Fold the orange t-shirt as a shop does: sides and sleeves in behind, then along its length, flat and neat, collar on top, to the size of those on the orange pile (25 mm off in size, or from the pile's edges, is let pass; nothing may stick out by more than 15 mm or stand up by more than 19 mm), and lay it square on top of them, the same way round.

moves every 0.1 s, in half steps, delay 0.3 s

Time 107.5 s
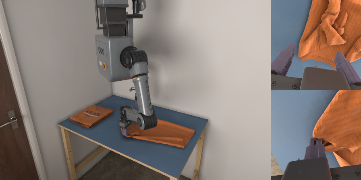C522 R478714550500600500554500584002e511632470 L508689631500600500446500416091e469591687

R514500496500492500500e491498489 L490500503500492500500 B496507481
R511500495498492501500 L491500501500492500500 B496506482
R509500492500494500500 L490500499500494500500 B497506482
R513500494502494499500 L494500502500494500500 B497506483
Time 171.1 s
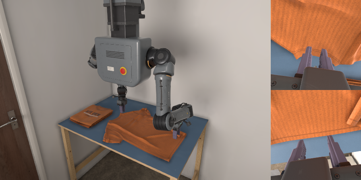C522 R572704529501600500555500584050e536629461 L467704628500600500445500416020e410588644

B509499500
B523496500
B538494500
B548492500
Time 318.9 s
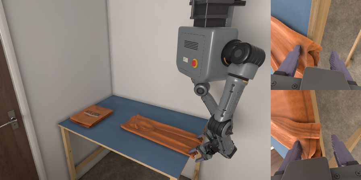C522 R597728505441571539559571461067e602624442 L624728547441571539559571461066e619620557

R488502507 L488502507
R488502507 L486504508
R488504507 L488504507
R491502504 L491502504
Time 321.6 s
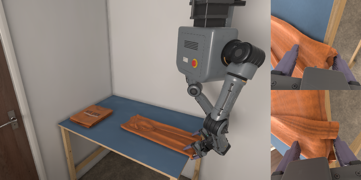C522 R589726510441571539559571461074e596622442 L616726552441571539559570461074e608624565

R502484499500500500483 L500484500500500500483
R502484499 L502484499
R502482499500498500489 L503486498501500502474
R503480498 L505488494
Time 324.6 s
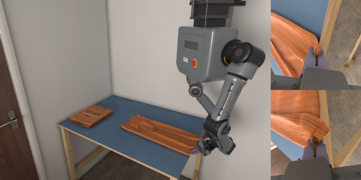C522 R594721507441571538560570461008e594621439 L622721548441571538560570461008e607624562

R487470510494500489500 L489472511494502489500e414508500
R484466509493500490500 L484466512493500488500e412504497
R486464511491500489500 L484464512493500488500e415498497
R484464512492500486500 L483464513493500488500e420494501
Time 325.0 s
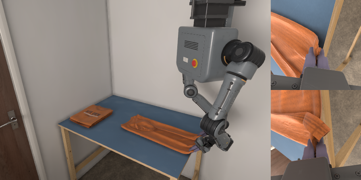C522 R593716508446576535564565458008e587618436 L620716549445576535564565458008e592626562

R483464513492500486500 L481464515491500489500e424490503
R481462515493500488500 L480464513491500489500e428488507
R481462515493500488500 L481462515493502488500e430486511
R479462516493500488500 L479462516493502488500e434482513
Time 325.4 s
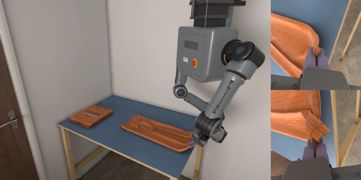C522 R589708511453583530570556455008e580614431 L616708552453583530570556455008e574625562

R478462517491500489500 L478462517493500488500e436480509
R479462519491500489500 L478462517493500488500e440478503
R476462518492500486500 L476462518493500488500
R473462518492500486500 L476462518491500489500
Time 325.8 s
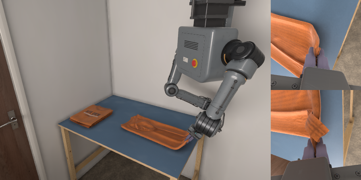C522 R584699514461589525574546452008e580612424 L612699556461589525574546451008e559621564

R473462518493500488500 L475462519491500489500e441470512
R473460521493500488500 L472462519493500488500e440464523
R471460522491500489500 L470462520493500488500e442462519
R470462520491500489500 L471462522491500489500e444460513
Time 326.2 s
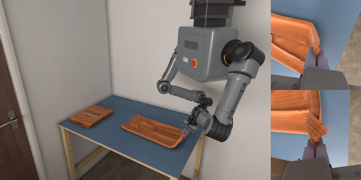C522 R579691518470593520578536449008e593617420 L606691559470593519578536449008e545615565

R469460521491500489500 L471462522491500489500e446456511
R469462521491500489500 L471462522493500488500e450456513
R470464520493500490500 L473466521494500489500e455458517
R474470515494500492500 L475472517494500492500e462460519
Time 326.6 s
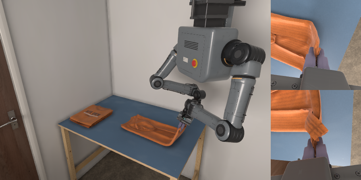C522 R573682523479597514581525447007e610624431 L600682564479597514581525447008e533605568

R478476514495498494500 L480476513494500492500e471464522
R484482512496498495500 L486482511495500494500e478472524
R489486509498500497500 L489486509
R495492504 L494492502499500498500
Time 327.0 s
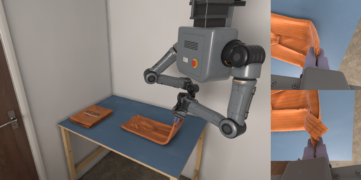C522 R567675527486599509582517446007e618626445 L594675568486599509582516446008e524597573

R499498498499500498500
R500500500
hold
hold
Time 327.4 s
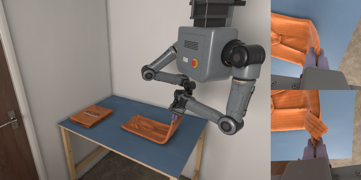C522 R565672528488599508583514446007e618626449 L592672569489599507583513445008e522594575

hold
L500502503
hold
hold
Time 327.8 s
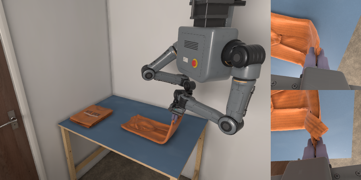C522 R565672528489599507583513446007e618626449 L592672570489599507583513445008e522594575

hold
hold
hold
B499501500
B495507500
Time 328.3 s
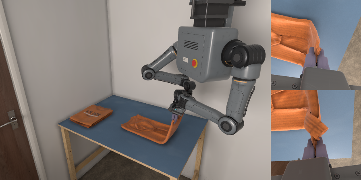C522 R565672528489599507583514446007e618626449 L592673570489599507583513445008e522594576

B488516500
B480526500
B473535500
B467542500
B464546501
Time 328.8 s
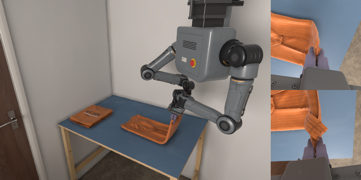C522 R561673532489599507583513446007e612626454 L588673573489599507583513445008e516594580

B462548501
B462549500
B463548500
B466544500
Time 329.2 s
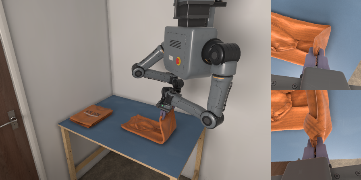C522 R541672546489599508583514446007e592626469 L568673588489599507583514445008e495594595

B470538500
B476531500
B483522500
B491513500
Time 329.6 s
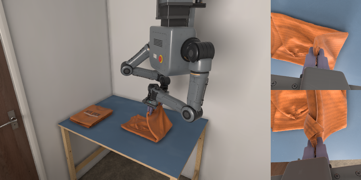C522 R520672562489599508583514446007e572626484 L547673604489599507583514445008e475594611

hold
hold
L502500499
hold
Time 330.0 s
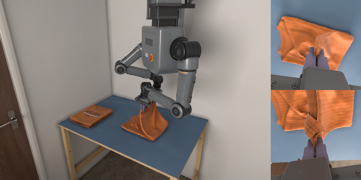C522 R511672569489599507583514446007e565626490 L538673610489599507583513445008e468594616

hold
hold
hold
hold
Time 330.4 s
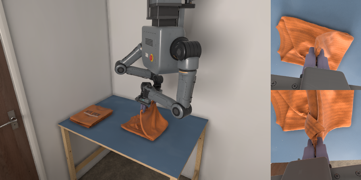C522 R512672568489599507583514446007e565626489 L539673610489599507583513445008e469594616

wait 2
R502500499 L502500499
R503500498 L503500498 B499501500
R505500496 L505500496 B498502500
R505500496 L506500498 B497503500
R509500496 L509500496 B497504500
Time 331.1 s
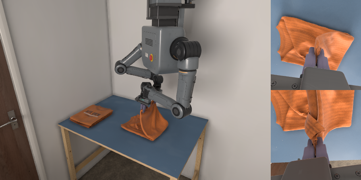C522 R512672568489599507583513446007e565626489 L539673610489599507583513445008e469594615

R512500493 L510500493 B496504499
R511500492 L512498493 B496505499
R511500492 L513498490 B495506499
R516500491 L516500491 B494507500
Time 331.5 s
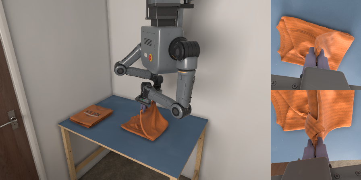C522 R512672568489599507583514446007e565626488 L539673610489599507583513445008e468596612

R517500489 L516500491 B493507500
R517500487 L516500488 B493508499
R517500487 L517500487 B493509499
R520500487 L521498489 B492509499
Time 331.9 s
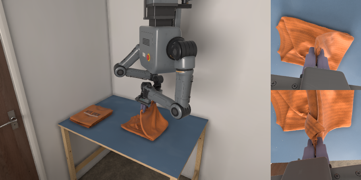C522 R512672568489599507583514446007e563626488 L539673610489599507582514445008e467598608

R520500487 L522500486 B491509499
R522500483500498500500 L522500483500498500500 B491510499
R523500484 L522500486 B491511499
R526500485 L525500486 B491511499
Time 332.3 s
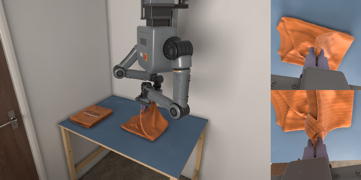C522 R512672568489599508583514445007e561626486 L539673610489599507582513445008e466601607

R525500483 L525500483e523516480 B490511499
R524500482 L527500482e522516480 B489512499
R524500482 L525500483e522516486 B489512499
R525500483 L525500483e523516487 B490512499
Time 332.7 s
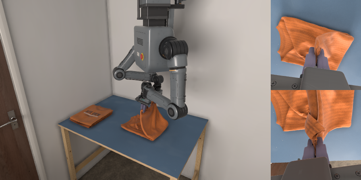C522 R512672568489599508583514446007e557625484 L539673610489599507583514445008e465605607

R528502481 L528498481 B490513499
R529500482 L528500481 B489513499
R528500483 L525500483 B489512499
R528500481 L526500482500498500500 B489512499
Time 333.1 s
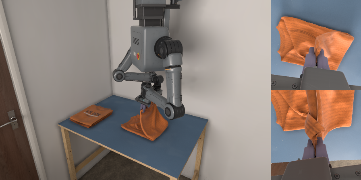C522 R512672568489599508583514446007e552623482 L539672610489599507582514445008e465609608

R530500479499498498500 L528500481 B489513499
R526500482 L526500485 B489513499
R525500483 L525498483 B489512499
R526500482 L528500481 B489512499
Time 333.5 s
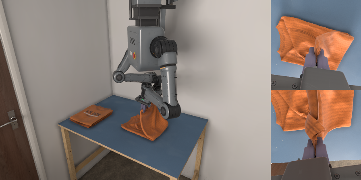C522 R512672568489599507583513446007e546622479 L539673610488599507583514445008e464612610

R526500482 L526500482 B489512499
R526500485 L524500486 B490511499
R525500483 L523500484 B491511499
R525500483 L525500483 B491511499
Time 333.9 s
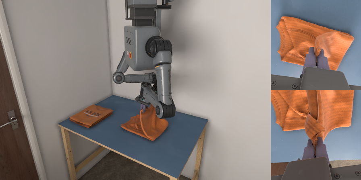C522 R512672568489599507583513446007e537619477 L539672610488599507582514445008e463615613

R523502487 L522500485 B491510499
R520500487 L520500487499498498500e521508488 B491510499
R522500485 L520498484 B492510499
R520500487 L518498488500500500500 B492509500
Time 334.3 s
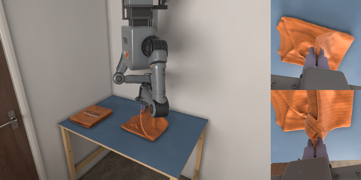C522 R512672568489599507583513446007e529617476 L539673610488599508582514445008e463617615

R518500488 L517500489 B493508500
R516500488 L516500488 B493507499
R515500490 L515500490 B494507499
R514500492500498500500 L514500492 B495506499
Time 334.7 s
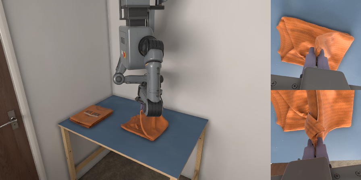C522 R512672568489599507583513446007e521616475 L539673610489599507583514445008e463618616

R512500493 L512500493 B495505500
R512500493 L511500491 B496505500
R509502492 L508500494 B497504500
R507500497 L506500498 B497503499
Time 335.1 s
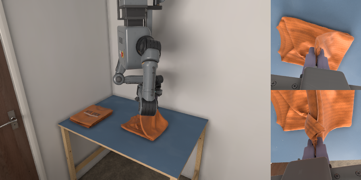C522 R512672568489599507583513446007e513614476 L539673610489599507582513445008e463619618

R506500495 L505500496 B498502500
L503500497 B499501500
B499501500
hold
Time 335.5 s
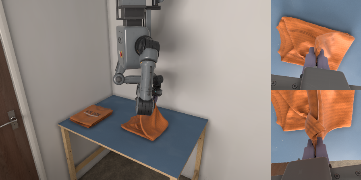C522 R512672568489599507583513446007e510614476 L538673610488599507582514445008e463620619

hold
hold
hold
hold
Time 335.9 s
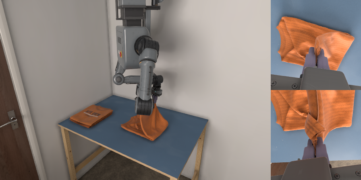C522 R511672568489599507583513446007e510614476 L538673610489599507582514445008e463620619

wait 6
R495502504499500498500 L497502503497500497500
R492504506496502495500 L494504505496500495500
R488508510494502492500 L489508509495502491500
R484510513493502488500 L486510508493502488500
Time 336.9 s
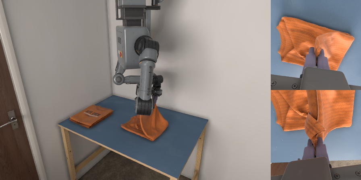C522 R511672568489599507583513446007e511614476 L538673610489599507582513445008e462620620

R481510515492502486500 L483512511490502488500
R483510511490502488500 L486512511490502488500
R480510513491502489500 L485510510492502486500
R478510515491502489500 L485510510492502486500
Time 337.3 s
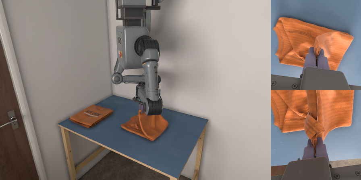C522 R508674571497600503583504444007e531617484 L536674612496600503582505444008e457619627

R480512513491502489500 L490510510492502486500
R482512512491502489500 L491508508490502488500
R483510511493504488500 L490508503490502488500
R483508511493504488500 L481512508490502490500
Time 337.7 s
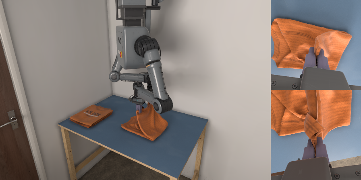C522 R504677573506600496582492443007e540620497 L533677614506600496581493442008e454618649

R487508513492502491500 L480512516492500493500
R488506507493500495500 L486508508494500492500
L494504502
R500500500
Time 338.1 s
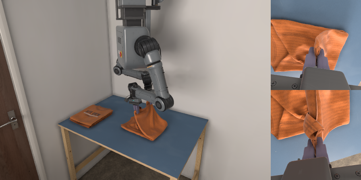C522 R501679576515598490579482442007e542622508 L530679616514598490580483442008e463609684

hold
hold
hold
hold
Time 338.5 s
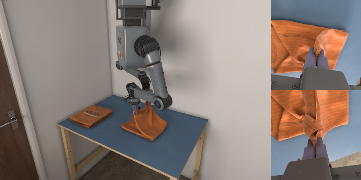C522 R499680577517598488579479442007e541623510 L528680617517598488579479442008e465605690

R502500499 L503500497 B499501500
R505500496 L506500498 B498502500
R506500495 L507498497 B497503500
R511500494 L509498492 B496504499
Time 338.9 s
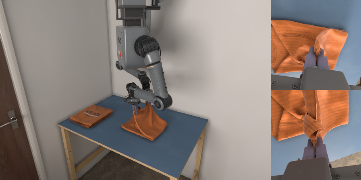C522 R499680577517598488579479442007e541623509 L528680617517598488579479442008e465606690

R512500493 L511500491 B496506499
R512500490 L514500492 B495507499
R517500489 L518500491 B493508500
R519500485 L517500486 B492508500
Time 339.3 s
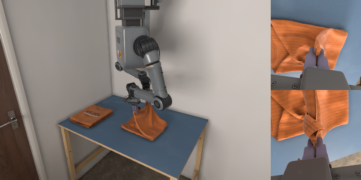C522 R499680576516598488579479442007e540622509 L528680617517598488579479442008e463608688

R519500485 L519500485 B492509499
R523500487 L521500485 B492510498
R524500485 L524500485500498500500 B491511499
R525500483 L523500484 B490511499
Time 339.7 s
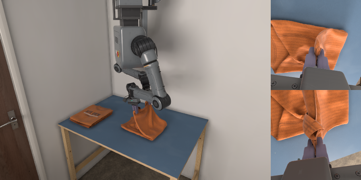C522 R499680576516598488579479442007e538620507 L528680617517598488579479442008e460612685

R525500483 L523498481 B490511499
R526500481 L526498481 B490512499
R528500480499498498500 L527500483 B489512499
R524500483 L526500484 B489512499
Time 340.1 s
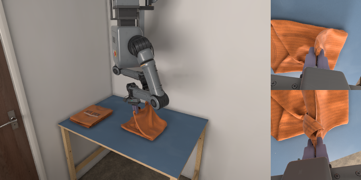C522 R499680576516598488579480442007e534618505 L528680617517598488579479442008e457616681

R524500483 L524500483 B489512499
R527500483 L526498481 B490512499
R526500481 L526498484 B490512498
R524500482 L524500482500498500500 B490512498
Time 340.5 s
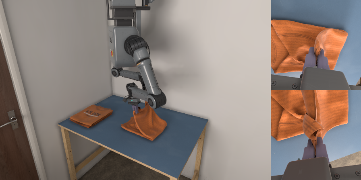C522 R499680576517598487579479442007e529616503 L528680617517598488579479442008e454620678

R521500485 L523500484 B491511499
R521500485 L521498485 B492510500
R523498486502500499500 L521500488 B492509499
R518500488 L518500488 B492508499
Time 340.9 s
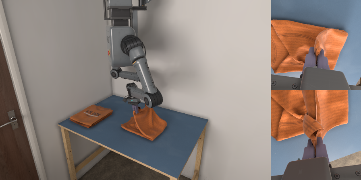C522 R499680577517598487579479442007e524613502 L528680617517598488579479442008e452623675

R515500487500498500500 L514500489 B493508499
R515500490 L514498488 B494507499
R515500493 L514498491 B495506500
R511500491 L510500494 B496504500
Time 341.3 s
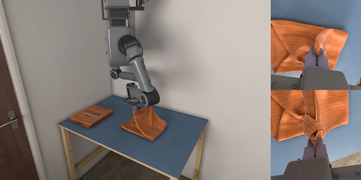C522 R499680576517598488579479442007e519611500 L528680617517598488579479442008e451624675

R506500495 L506500495 B498503500
R503500497 L505500496 B499502500
hold
hold
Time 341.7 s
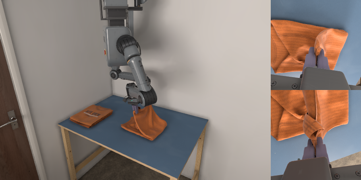C522 R499680577517598488579479442007e516610499 L528680617517598488579479442008e451625675

hold
hold
hold
hold
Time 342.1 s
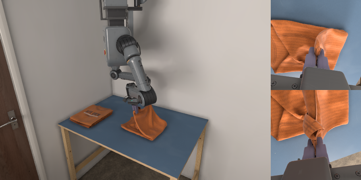C522 R499680577517598488579479442007e516610499 L528680617517598488579479442008e451625675

R498496501 L498496501
R497492503499500498500 L498492501499500498500
R493486504497500497500 L496486501496500495500
R490480506496502495500 L493480504496500495500
R491478508495502494500 L493478504496502495500
R491480505495502494500 L494480502496502495500
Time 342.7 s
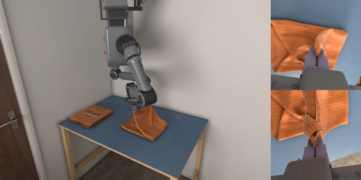C522 R499679577518598487579478443007e518610501 L528679617518598487579478442008e450624676

R491480505496500495500 L495480504496500495500
R490478503496500495500 L494478502496500495500
R488478505496502495500 L494478502496500495500
R491480505496502495500 L494480502496500493500
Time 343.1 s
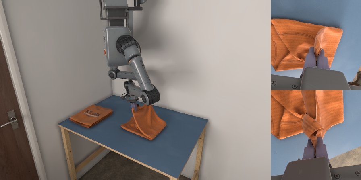C522 R497674578522596484577473442007e522611506 L527674618521596484577474442008e446624676

R491480508496500495500 L493480504496502493500
R492480506496500495500 L494480505496502495500
R493482504496502495500 L494484499
R496488501 L497488500497500497500
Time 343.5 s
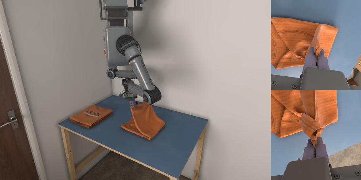C522 R494669579525595481576469443007e524613511 L525669618525595482576469443008e443622680

hold
hold
hold
R499500498
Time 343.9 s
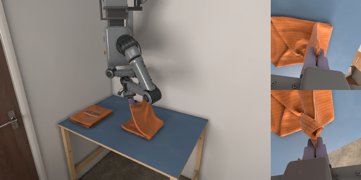C522 R493666580527594479575466443007e524613514 L524666619527594479575466443008e441622680

hold
hold
hold
hold
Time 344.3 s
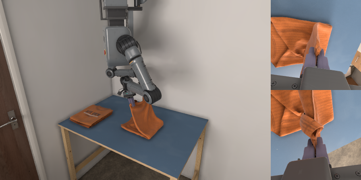C522 R493666580527594479575466443007e524613514 L524666619527594479575466443008e441622680

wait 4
R507500496501498502500 L507500496503500503500
R515500490504498505500 L512500493504498505500
R525502480506498508500 L518502485504498507500
R527504483508498509500 L521502488508498509500
R529502478506498510500 L522502482509498511500
